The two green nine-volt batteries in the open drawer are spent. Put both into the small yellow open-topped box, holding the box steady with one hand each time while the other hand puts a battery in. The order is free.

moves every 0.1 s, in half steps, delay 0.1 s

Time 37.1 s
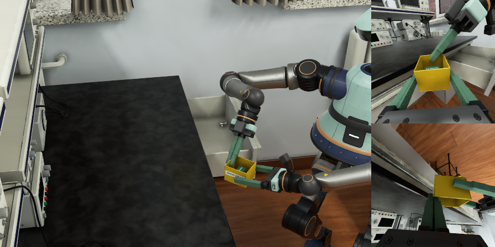C533 R534771603465574443585500448001e541748705 L543775601417521552553500585073e661742569

hold
L508498496
L522494487
L538490474
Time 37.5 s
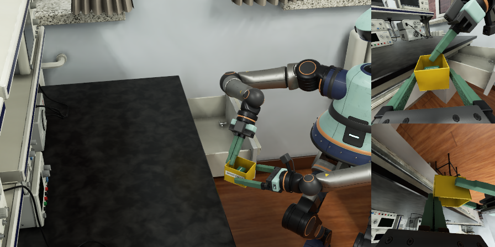C533 R534772603465575443585500448001e541748705 L544775600417521552553500585080e662742569

L550488469
L559478464
L559466464
R496492507500502500500 L555458465e553460471
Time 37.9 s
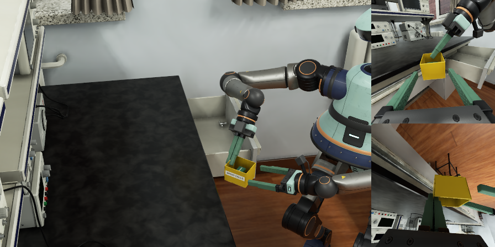C533 R534772603465574443585500448001e541748705 L555771593417521551553500585080e672739561

R489480519500504500500 L550460472e546462479
R476464535498508499500 L541462477e541466485
R462452549498512499500 L535466477
R451450555500512500500 L523478485
